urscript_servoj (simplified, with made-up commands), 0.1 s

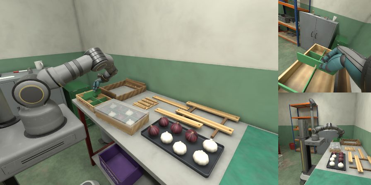R joints 11 69 56 77 -4 59 -55, 410 305 853, -49 4 -87, 1 100 4, 0, tips 12 33 104, 18 43 105, 3 45 105. Torso joints 522. Base. Camera 43 -596 1204, 62 69 -38, 73 -68 -4
servoj([0.1870, 1.1957, 0.9739, 1.3361, -0.0661, 1.0223, -0.9668])
rq_move(255)
set_thumb([0.012, 0.033, 0.104])
set_index([0.018, 0.043, 0.105])
set_middle([0.003, 0.045, 0.105])
set_torso([0.522])
set_base([0.000, 0.000, 0.0000])

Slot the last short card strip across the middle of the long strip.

servoj([0.1889, 1.1736, 0.9602, 1.3656, -0.0655, 0.9823, -0.9315])
set_thumb([0.014, 0.046, 0.099])
set_index([0.017, 0.033, 0.101])
set_middle([0.004, 0.041, 0.103])
